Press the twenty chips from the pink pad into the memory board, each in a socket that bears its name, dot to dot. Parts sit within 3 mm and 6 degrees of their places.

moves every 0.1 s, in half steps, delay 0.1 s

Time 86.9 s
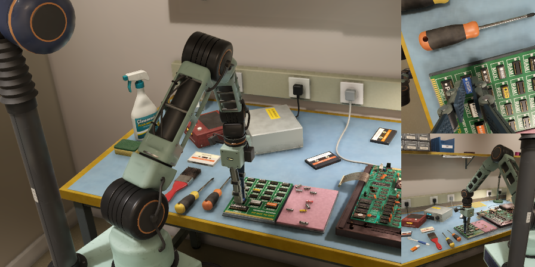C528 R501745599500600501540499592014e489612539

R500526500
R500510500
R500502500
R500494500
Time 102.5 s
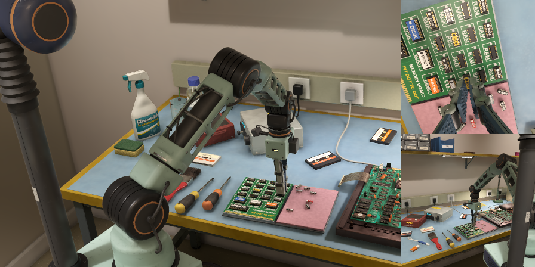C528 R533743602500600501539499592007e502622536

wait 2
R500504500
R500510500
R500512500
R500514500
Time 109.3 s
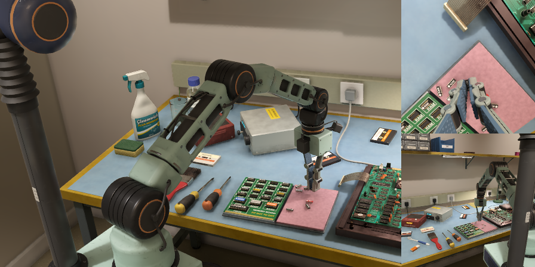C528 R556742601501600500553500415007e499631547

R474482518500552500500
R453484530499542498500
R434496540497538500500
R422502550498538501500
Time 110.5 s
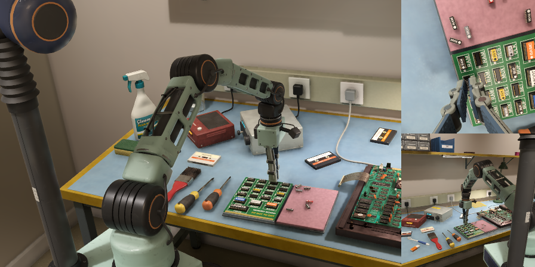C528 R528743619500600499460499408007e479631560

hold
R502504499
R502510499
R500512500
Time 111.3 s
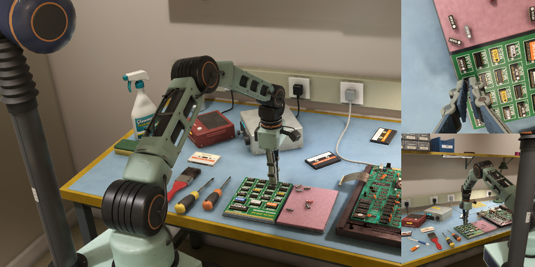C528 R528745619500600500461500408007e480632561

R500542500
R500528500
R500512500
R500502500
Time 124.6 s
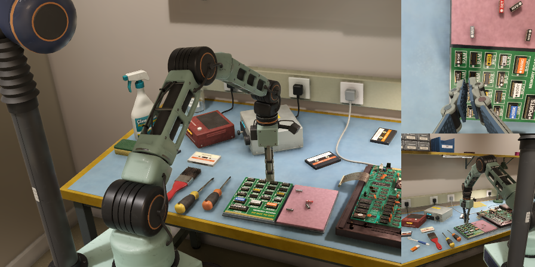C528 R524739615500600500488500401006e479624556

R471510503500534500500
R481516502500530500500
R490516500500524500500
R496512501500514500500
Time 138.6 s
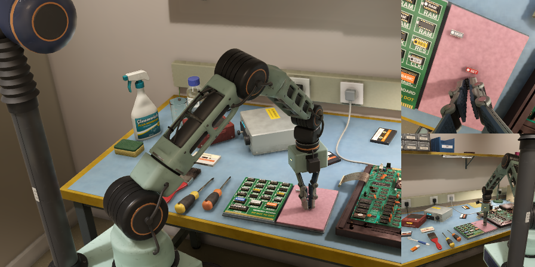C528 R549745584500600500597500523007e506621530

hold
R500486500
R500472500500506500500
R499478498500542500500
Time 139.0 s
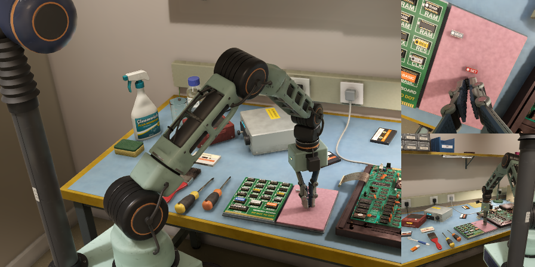C528 R550743584501600501598499522007e506620529

R500494500500580500500
R501500502497594500500
R500500500497598500500
R500500500500598500500
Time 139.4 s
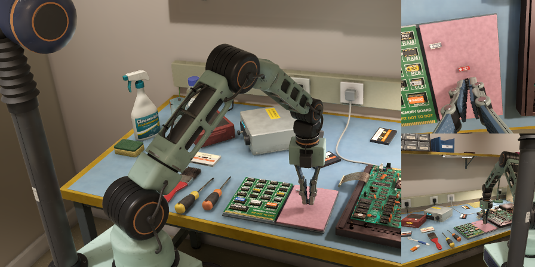C528 R549741584500600500594499465007e502618533

R500500500500600500500
R500500500500600500500
R498500501499594498500
R492490512499572498500
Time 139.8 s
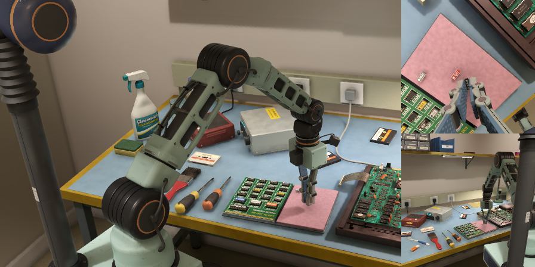C528 R549741584500600500544500410007e497618538

R484482525500550500500
R475486543500540500500
R464496557500538500500
R455502569499538498500
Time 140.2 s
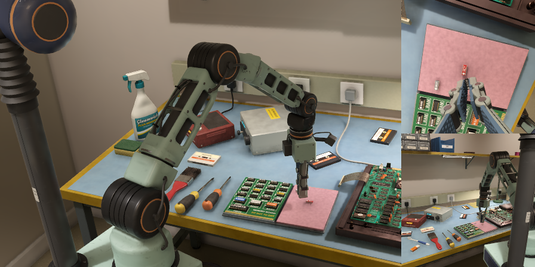C528 R545739591500600500506500400007e491618543

R452502574499540498500
R460506565500538500500
R469512551501538502500
R481516531501534502500
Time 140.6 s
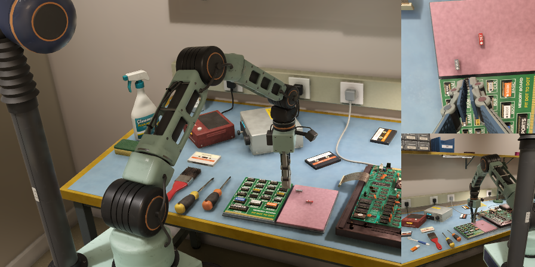C528 R536740606500600499477499403007e484623552

R489516519502528499500
R496510508502516499500
R498504501
hold
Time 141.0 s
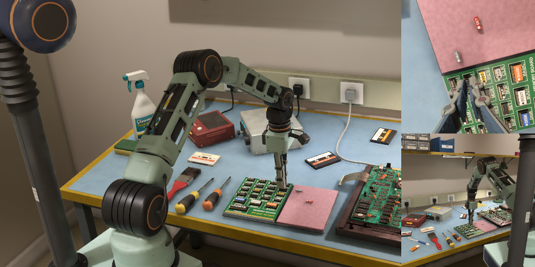C528 R534743609500600500460500408007e482626556

hold
R502504499
R502508499
R500512500
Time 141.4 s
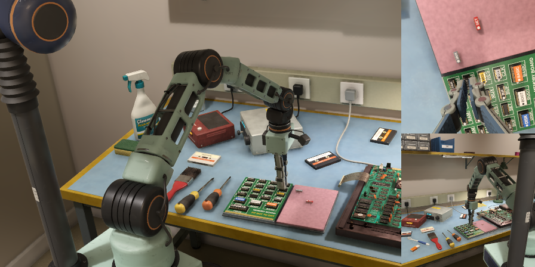C528 R534743609500600500460500408007e482626556

R500514500
R500522500
R500534500
R500540500498500501500
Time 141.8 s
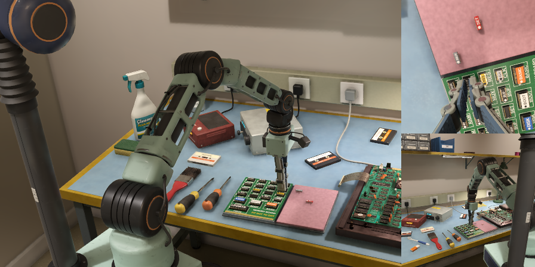C528 R534745609501600500460501408007e482627556

R500540500
R500526500
R500510500
R500502500
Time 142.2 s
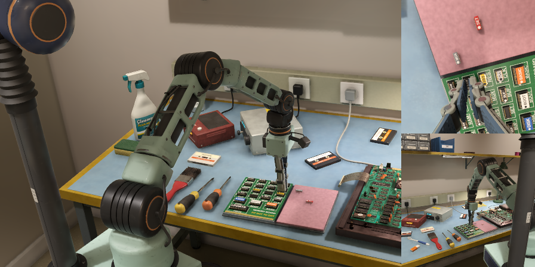C528 R534745609500600500460500408007e483628556

R500496500
R500494500
hold
hold
R500494500500500500510
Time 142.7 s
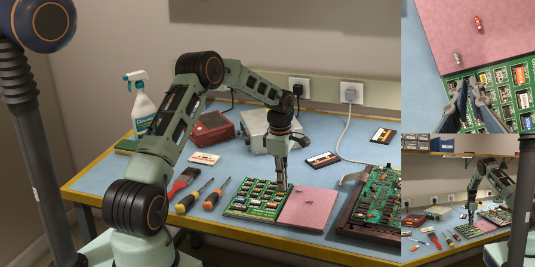C528 R534745609500600499460499408007e482627556

R500494500500500500508
hold
hold
R500496500
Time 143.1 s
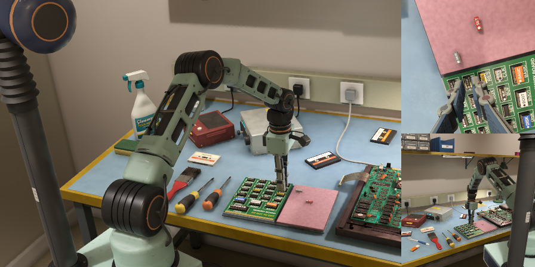C528 R534744609500600500460500408015e482627556

R499484498
R504476499
R513476497500498500500
R527484492500496500504
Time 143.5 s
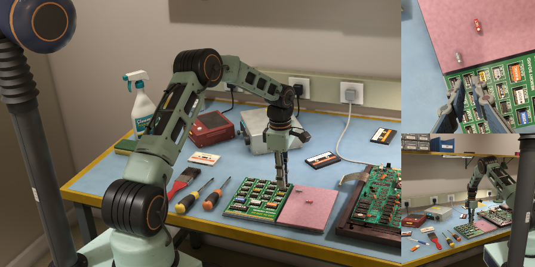C528 R534740609500600500461500408015e482625555

R537494488500496500500
R541502487500496500500
R538510487
R529512492500496500500
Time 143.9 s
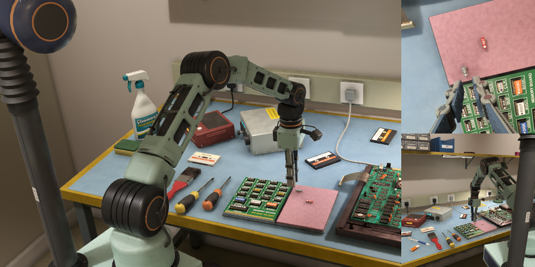C528 R542739606500600499463499407019e486626554

R519514495
R509512498500498500500
hold
hold
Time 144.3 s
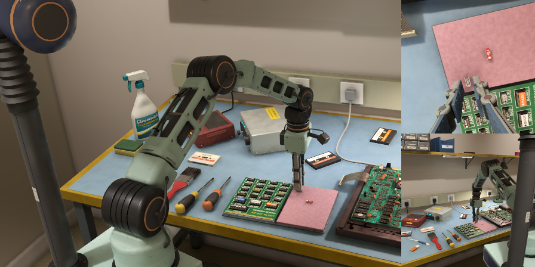C528 R546742605500600499465499406019e489629554

hold
R500508500
R500516500
R500520500
R500516500
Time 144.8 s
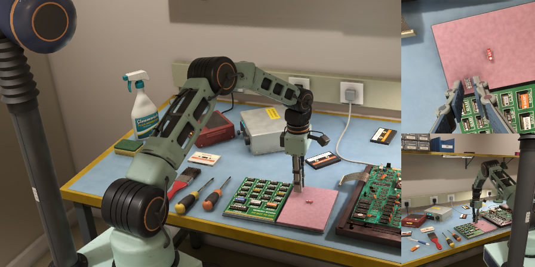C528 R546744605500600499465499406019e490630554

R500508500
hold
hold
R500500500500500500481
hold
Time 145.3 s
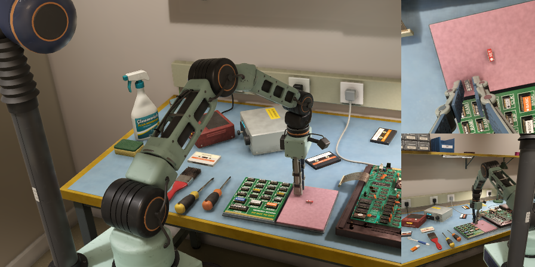C528 R546746605500600499465499406019e490631554

hold
hold
hold
hold
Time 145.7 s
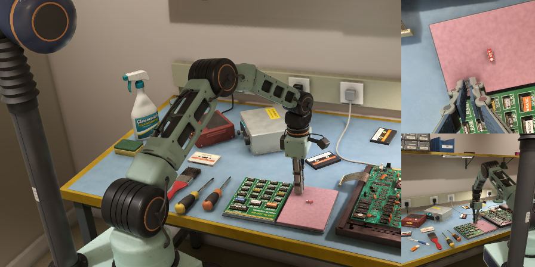C528 R546746605500600499465499406007e490631554

hold
hold
R500484500
R498472501
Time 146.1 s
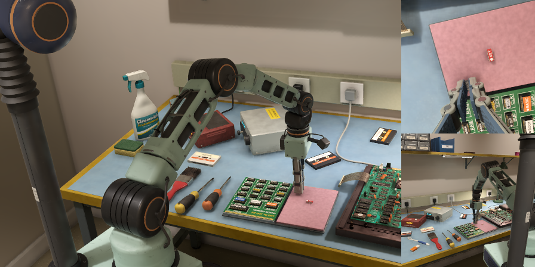C528 R546745605500600499465499406007e490631554

R488470502
R477476500500502500500
R462486500
R444496501500504500500
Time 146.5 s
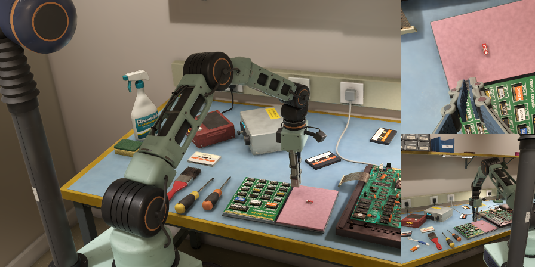C528 R543739606500600500464500407007e487627553

R434500501
R430500502498502501500
R440506502498502501500
R456512502500504500500
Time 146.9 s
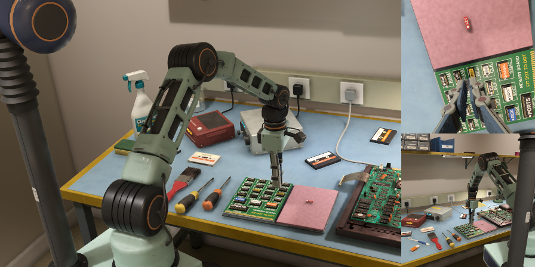C528 R528739606500600500462500407007e479620553

R472516500
R484514500500502500500
R493510501
R498504501
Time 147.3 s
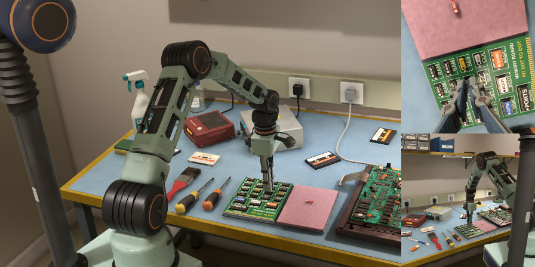C528 R523742606500600499460500408007e476619554

hold
hold
R500504500
R500510500
R500512500
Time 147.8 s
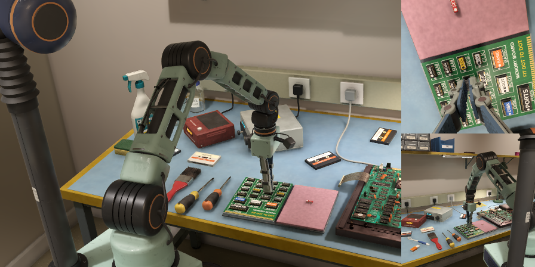C528 R523743606500600500460500408007e476620554

R500514500
R500522500
R500534500
R500538500
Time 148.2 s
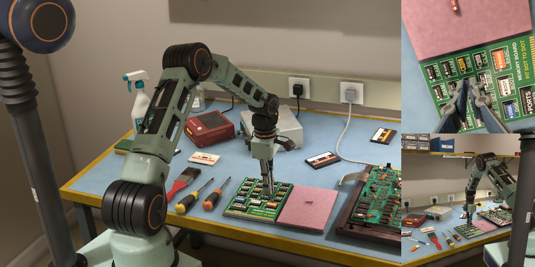C528 R523745606500600500460500408007e476621555

R500540500
R500526500
R500512500
R500502500
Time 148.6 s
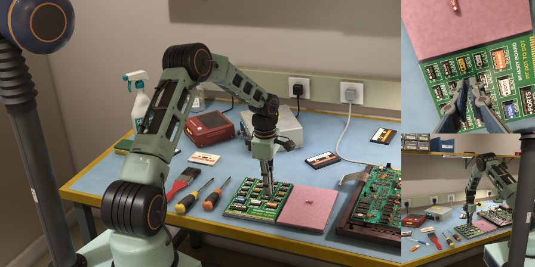C528 R523745606500600500460500408007e477621555

R500496500
R500494500
hold
hold
R500494500500500500510
